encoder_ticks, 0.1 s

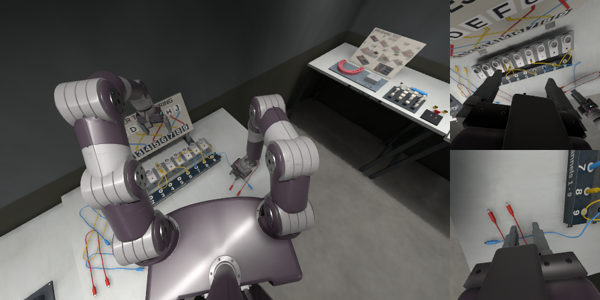R joints -2 37 44 107 -55 -21 -72, 332 -115 102, 7 30 -95, 79 57 24, 32. L joints 5 37 2 88 0 53 -5, 520 232 334, 0 0 -100, 0 -100 0, 94. Torso joints 846. Base. Camera 11 -10 907, 52 -8 -85, -15 -99 0
2029,2463,2552,3266,1427,1806,1226,32,2108,2472,2073,3050,2048,2646,1988,94,846,0,0,2048

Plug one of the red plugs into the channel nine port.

2039,2658,2268,3355,1040,1810,1575,32,2109,2471,2073,3051,2048,2646,1987,94,846,0,0,2048
